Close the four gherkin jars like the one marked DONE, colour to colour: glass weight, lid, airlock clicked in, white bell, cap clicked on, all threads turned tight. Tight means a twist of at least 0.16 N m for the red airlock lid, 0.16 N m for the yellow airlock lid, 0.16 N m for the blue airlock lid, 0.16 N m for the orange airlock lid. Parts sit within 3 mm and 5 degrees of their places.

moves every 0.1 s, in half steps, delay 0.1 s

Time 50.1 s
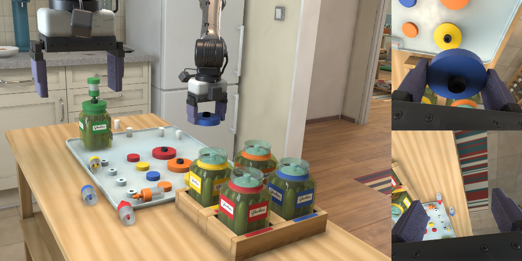C519 R462541398500600500413500450094e380501397 L517588521500600500571500571077e506498589

L584482403499408499500
L585484401499408499500
L584486403500406500500
L585490401500404500500
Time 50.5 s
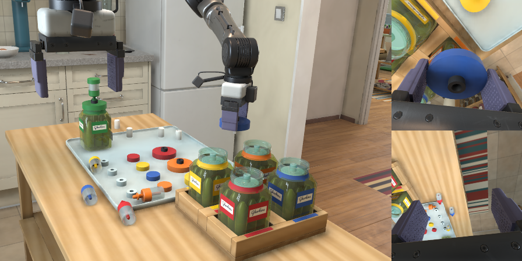C519 R462541398500600500413500450094e380501397 L535585501499600500511500599077e504515573

L585494401501402499500
L585498404500404497500
L582506407500414497500
L575518414499430499500
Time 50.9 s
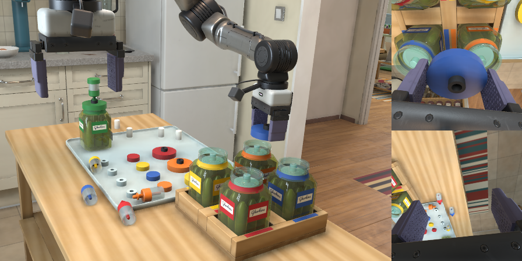C519 R462541398500600500413500450094e380501397 L550584483499600500452500588077e505526546

L552532439501456499500
L528538469501480499500
L510530493500494497500
hold
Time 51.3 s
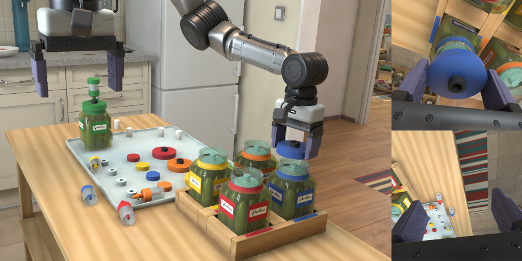C519 R462541398500600500413500450094e380501397 L560590471499600500429499571077e507527530

hold
hold
hold
hold
L500518500
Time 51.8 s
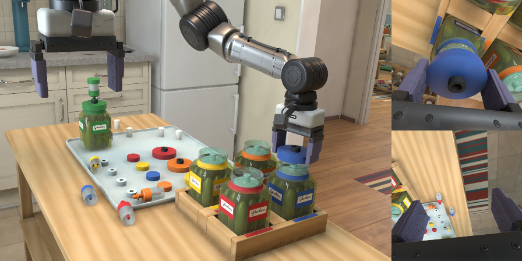C519 R462541398500600500413500450094e380501397 L560591472500600500429500571077e506527531

L500532500
L499528499
L500514500
hold
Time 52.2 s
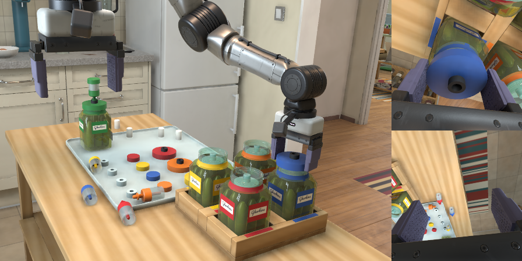C519 R461541398500600500413500450094e380501397 L560596472500600500429500571077e506527528

hold
hold
hold
L500500500500526500500
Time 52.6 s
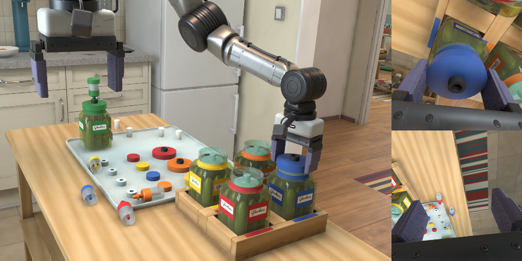C519 R462541398500600500413500450094e380501397 L560597472500600500429500571077e506527528

L500502500500558500500
L500502500499588499500
L500502500499608499500e527478516
L500502500500618500500
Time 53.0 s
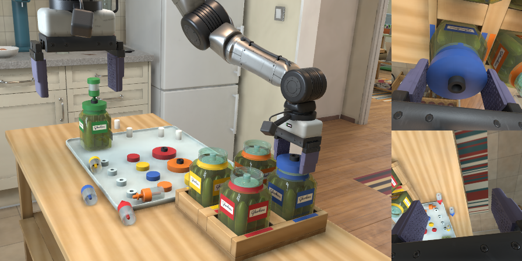C519 R462541398500600500413500450094e380501397 L560597472500600500479500598077e510524530

L500502500500620500500
L501502499499620499500
L501502499500620500500
L500502497500620500500
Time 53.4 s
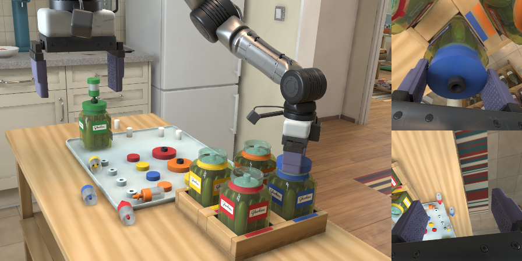C519 R462541398500600500413500450094e380501398 L560597472500600500552500585077e515520532

L500502497500620500500
L500502497500620500500
L500502497500620500500
L500502497500622500500
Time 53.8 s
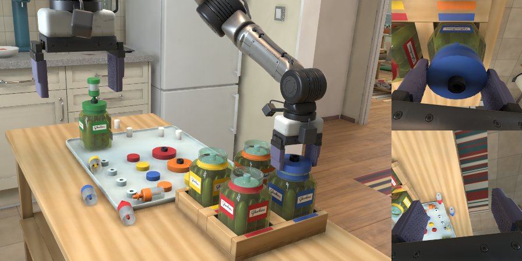C519 R462541398500600500413500450094e380501398 L560597472500600500599500515077e518516533

L500502497500622500500
L499502499500620500500
L499502499500620500500
L497502497500620500500
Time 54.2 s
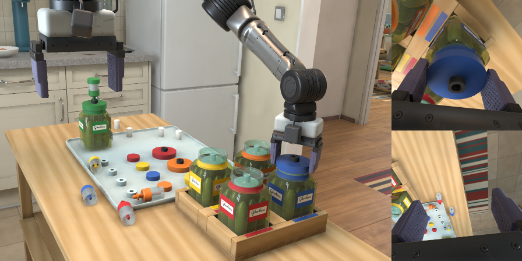C519 R462541398500600500413500450094e380501397 L560597472500600500567500426077e521513533

L497502497500622500500
L497502497500622500500
L499502499500620500500
L499502499500620500500
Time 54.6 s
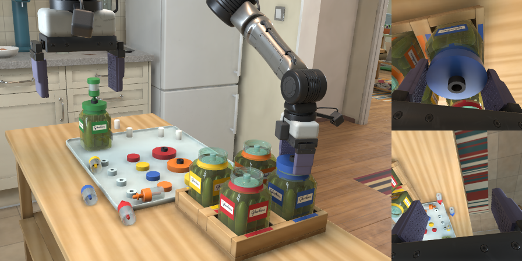C519 R462541398500600500413500450094e380500397 L560597472500600500486500401077e524510532

L499502499500618500500
L499502499500598500500
L499502499500574500510
L499502499500542500509
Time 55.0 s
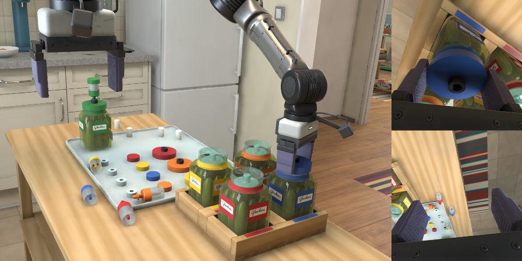C519 R462541398500600500413500450094e380500398 L560597472500600500429500430077e525508532

hold
hold
hold
hold
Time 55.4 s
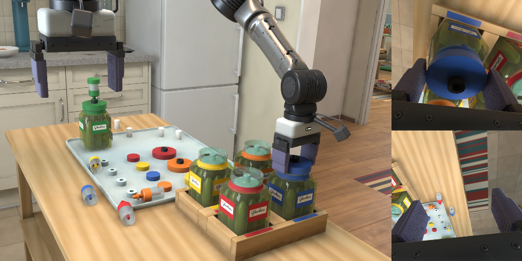C519 R461541398500600500413500450094e380501397 L560598471500600500421500439086e525508531

L501498501500492500500
L500498500500458500500
L500500500500418500500
L500500500500396500500
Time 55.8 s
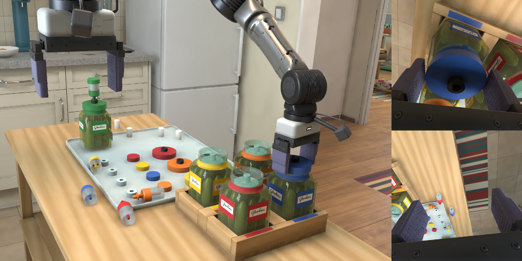C519 R462541398500600500413500450094e380500397 L560597471500600500442500419086e525509532

L500500503500392500500
L500500500500392500500
L500502500500394500500
L499502499500394500500e494508500
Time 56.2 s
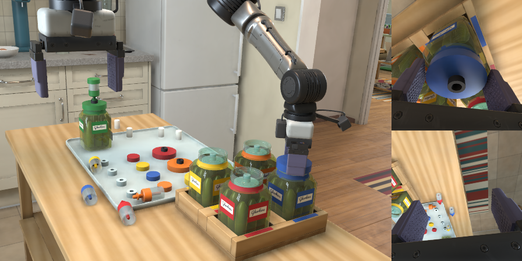C519 R462541398500600500413500450094e380500397 L560597472500600500506500400086e523511532

L500500500500392500500
L501498501500392500500
L500500500501392501500
L500500500500394500500
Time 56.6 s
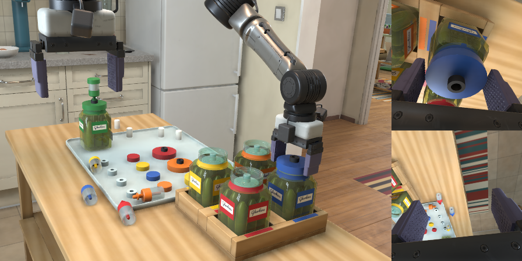C519 R462541398500600500413500450094e380501397 L560597472500600500581500441086e521513533

L499500499500394500500
L499500501500394500500
L500502500500392500500
L500500500500392500500
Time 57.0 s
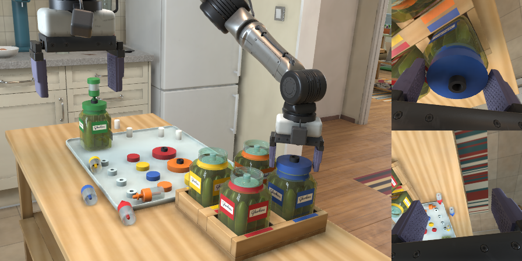C519 R462541398500600500413500450094e380501397 L560597472500600500600500504086e518516533

L500500500500392500500
L500500500500394500500
L500500500500400500486
L500500500500436500500
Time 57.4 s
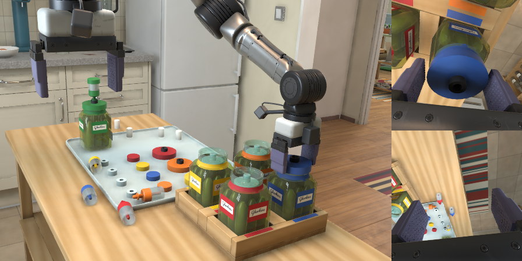C519 R462541398500600500413500450094e380501397 L560597472500600500562500578086e514520532

hold
L501500499500496500500
hold
hold
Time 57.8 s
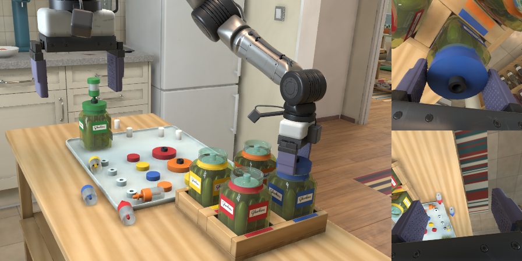C519 R462541398500600500413500450094e380501397 L560597472500600500553500585076e514520532

L499500499500508500500
L499500499500550500495
L499500499500594500500
L499500499500616500500
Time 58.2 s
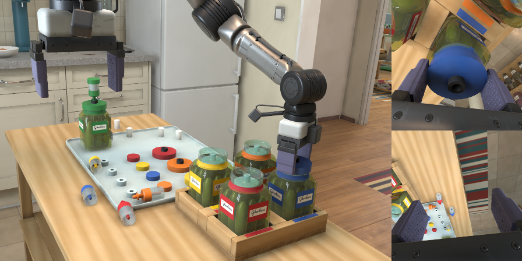C519 R462541398500600500413500450094e380501397 L560597472500600500578500563076e515519532

L499500499500620500500
L499500499500620500500
L499500499500620500500
L499500499500620500500
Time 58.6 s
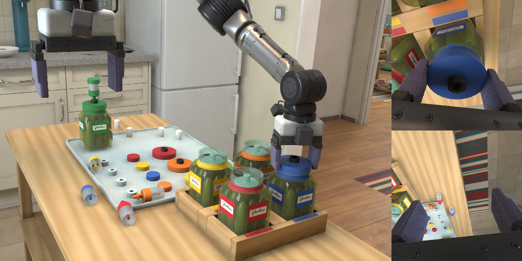C519 R462541398500600500413500450094e380501397 L560598472500600500598500481076e519515533

L499500499500622500500
L499500499500622500500
L499500499500620500500
L499500499500620500500
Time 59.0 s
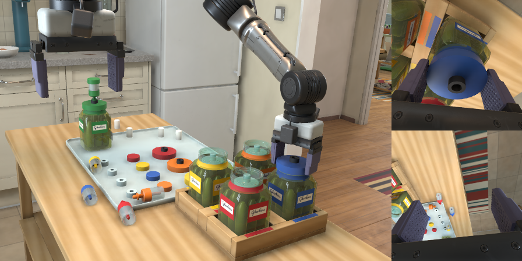C519 R462541398500600500413500450094e380501397 L560598472500600500557500418076e522512532

L499500499500620500500
L499500499500620500500
L499500499500616500500
L499500499500594500500
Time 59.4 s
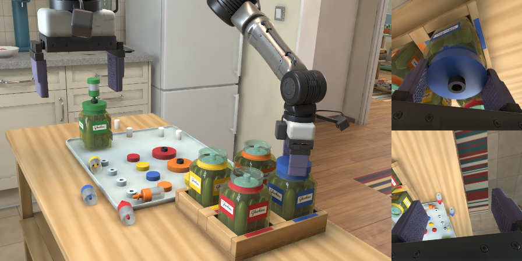C519 R462541398500600500413500450094e380501397 L560598472500600500466500406076e524510532

L499500499500568500500
L499500499500542500500
L499500499500530500500
hold
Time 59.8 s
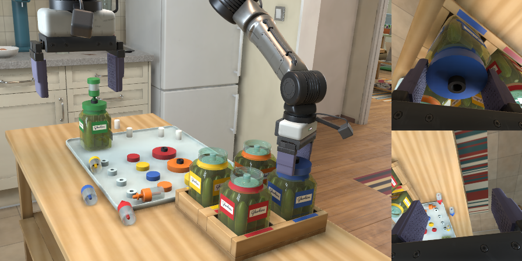C519 R462541398500600500413500450094e380501397 L560598472500600500440500420078e525509532

L500500497500510500493
hold
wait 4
L500500497499506499511
hold
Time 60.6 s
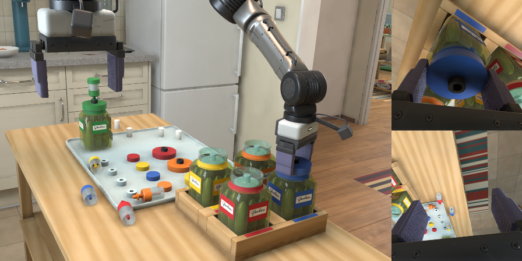C519 R462541398500600500413500450094e380501397 L560598472500600500437500422077e525509532

hold
L500500497500506500500
hold
hold
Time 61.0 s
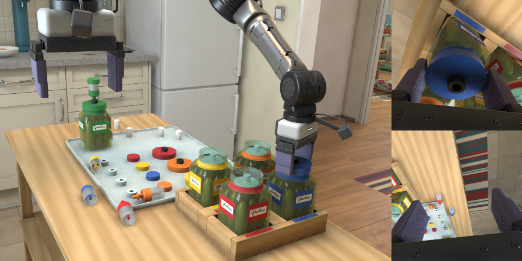C519 R461541398500600500413500450094e380501397 L560598471500600500436500423088e525509531

hold
hold
hold
L500470503
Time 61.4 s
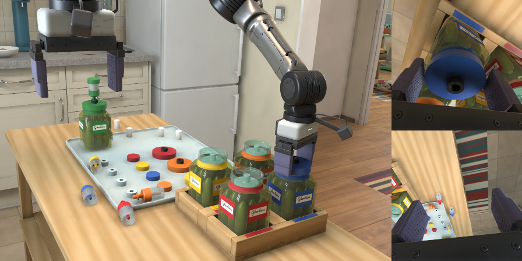C519 R462541398500600500413500450094e380501397 L560598471500600500435500424088e525509531

L497442506500498500506
L482434527500492500500
L459448552500482500500
L435466579500466500500e515446598
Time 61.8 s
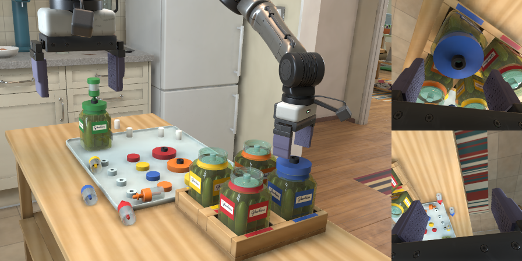C519 R461541398500600500413500450094e380501397 L554585479501600500442500418093e529501544

L423476596499454501500
L415486604500448503500
L412492607500446503500
L412498604501446501500
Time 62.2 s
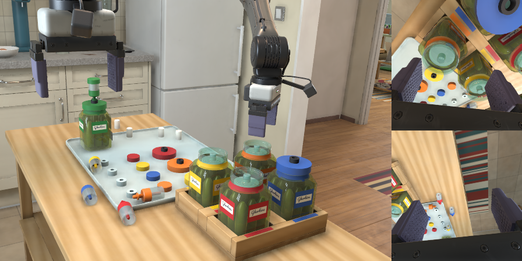C519 R461541398500600500413500450094e380501397 L537582500501600500476500403094e530488563

L413502606500446500500
L412508604499448501500
L412512604500450503500
L415516604501450501500
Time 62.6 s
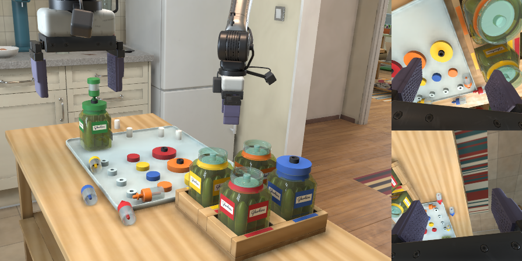C519 R462541398500600500413500450094e380501397 L519584522500600500513500401094e529477574

L416520603500450500500
L416524603500450500500
L416530600500448503500
L418538599500448503500
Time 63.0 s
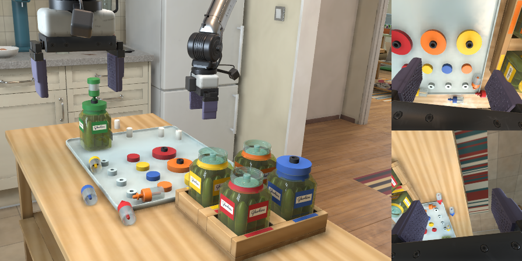C519 R462541398500600500413500450094e380501397 L501590543500600500547500412094e527474580

L421546599500448500500
L422556595501446499500e438544556
L428566589500446500500
L435584579500452500500
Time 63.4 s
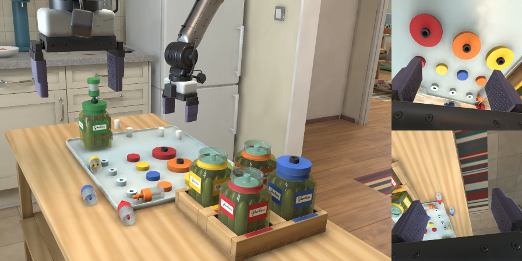C519 R462541398500600500413500450094e380500398 L485602563500600500577500436094e515483591

L447596566500460500500
L465596541500474500500
L480584523500486500500
L493550507
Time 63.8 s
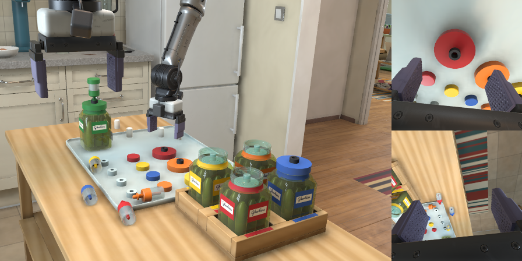C519 R461541398500600500413500450094e380500398 L479619571500600499586500449094e498498596

hold
L503500500501500499500
hold
hold
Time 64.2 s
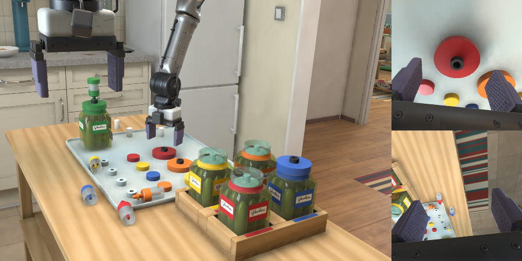C519 R461541398500600500413500450094e380500398 L478622571500600500587500450094e496500596

L500522500
L501544501
L499554499
L500546500500500500478
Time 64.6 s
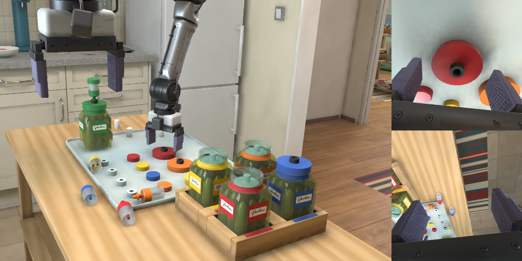C519 R461541398500600500413500450094e380500398 L479630571500600500587500450094e493505593

L501530501
L500512500
L500502500
hold
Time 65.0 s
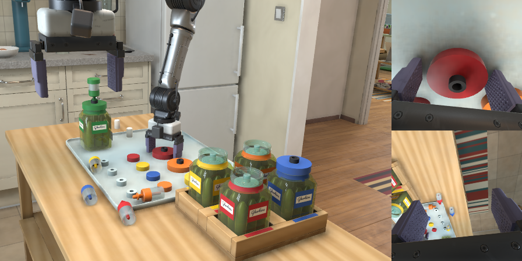C519 R462541398500600500413500450094e380500398 L479633571500600500587500450086e491509591

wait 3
L500500500500500500493
L500500500500500500504
hold
hold
L501464499500498500500
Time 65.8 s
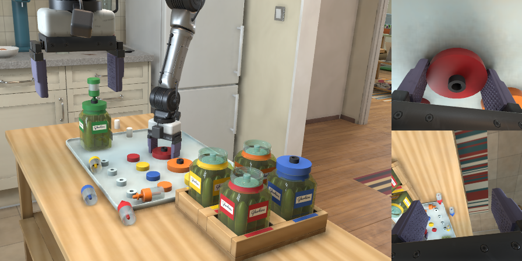C519 R462541398500600500413500450094e380500398 L479633571500600500587500450077e491509591

L504428493500492500500
L516400476500476500500
L523394452500454500500
L533400428500428500500
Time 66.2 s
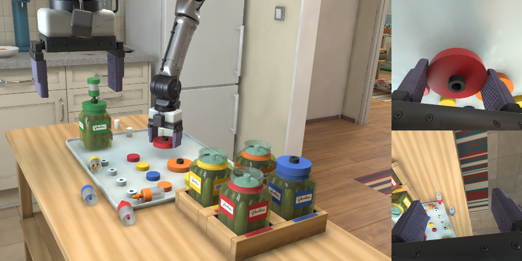C519 R462541398500600500413500450094e380500398 L480618567500600500592500461077e499495597

L540414412499410501500
L544430400499402501500
L548440393500398500500
L553450386500398500500
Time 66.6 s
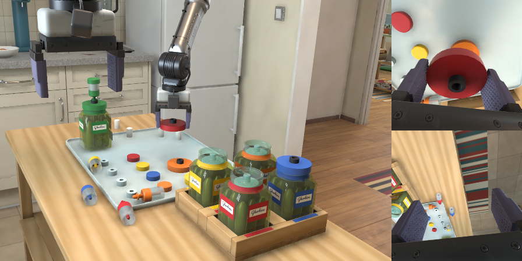C519 R462541398500600500413500450094e380500398 L490599546500600500594500533077e503490597

L554458384499402499500e484546484
L553466383499402499500
L554470381500404500500
L553474380499404501500
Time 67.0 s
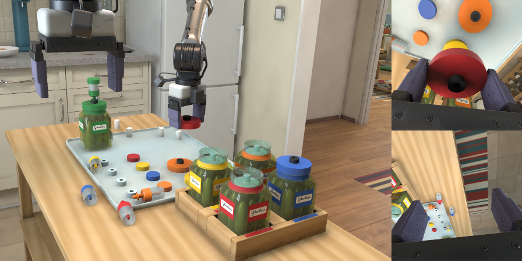C519 R461541398500600500413500450094e380501397 L501591522500600500550500587077e498504592

L555480380499404499500
L555484380500404500500
L554486379500404500500
L555490380499402499500e476582377
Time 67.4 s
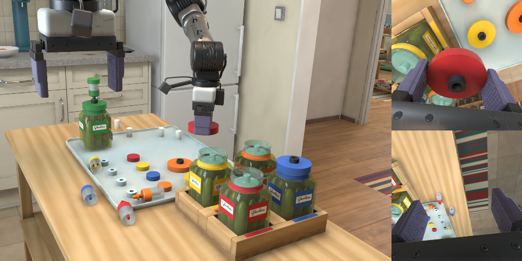C519 R461541398500600500413500450094e380501397 L511588499499600500491500600077e490524573

L554494381500400497500
L554496381501400499500
L553500383500402500500
L551504387499410499500
